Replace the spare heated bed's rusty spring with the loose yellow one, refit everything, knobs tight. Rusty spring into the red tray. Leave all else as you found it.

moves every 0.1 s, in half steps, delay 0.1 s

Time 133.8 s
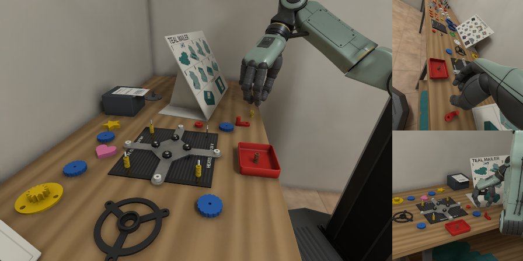C529 R551547393499600499425499434028t519533649i531580650m508580650r487548579e625524361

R521502606501544498500
R519502604503544500500
R519502602504546498500
R517512590504546498500
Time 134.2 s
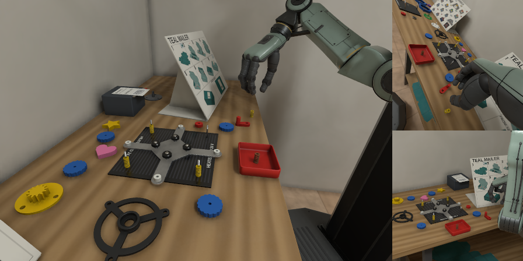C529 R555547416499600499407499463028t519533649i531580650m508580650r487548579e621525364

R514522574503544500500
R510532551501538498500
R507542532501532498500
R503546517503524500500
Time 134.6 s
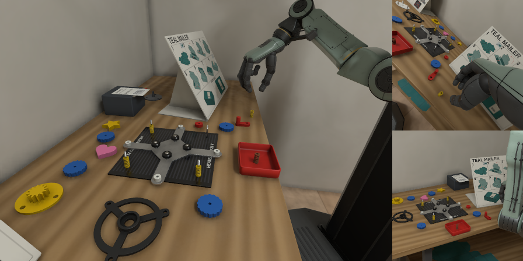C529 R558552430500600499400500493028t519533649i531580650m508580650r487548579e620525365

R501542506503514500500
R500532500503506500500
R500520500
R500510500
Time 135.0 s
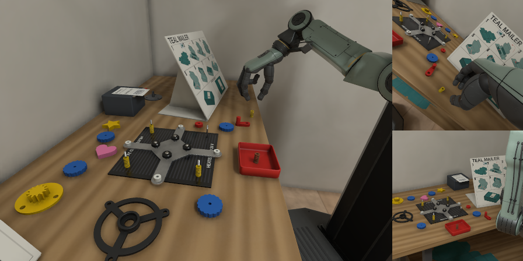C529 R558559431500600499400500502028t519533649i531580650m508580650r487548579e622525361

hold
hold
hold
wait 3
R499504492500498500500
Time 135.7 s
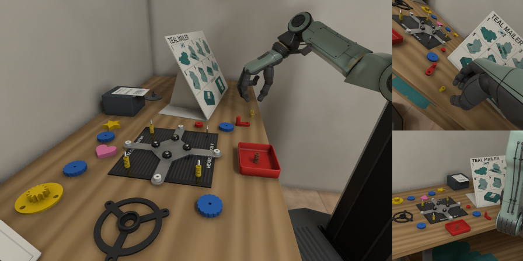C529 R558561431500600500400500502028t519533649i531580650m508580650r487548579e623525360

R497508483500496500500
R497514476500492500500
R496518470500490500500
R495522472500490500500
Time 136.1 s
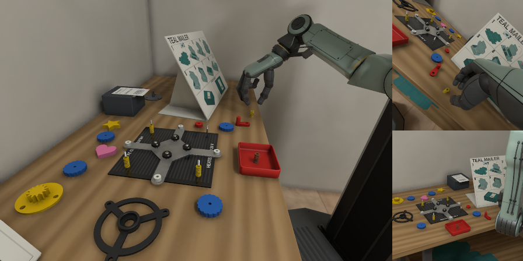C529 R558563427500600500400500498028t519533649i531580650m508580650r487548579e624524358

R498524479500492500500
R498524489
R500524497
R500522500
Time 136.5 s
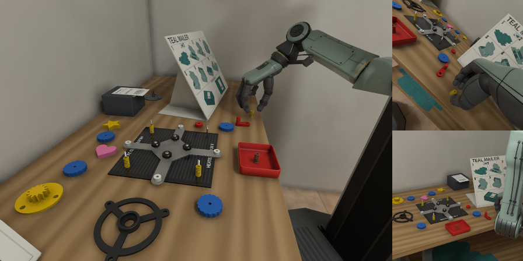C529 R557568424500600500400500493028t519533649i531580650m508580650r487548579e625524355

R500516500
hold
hold
hold
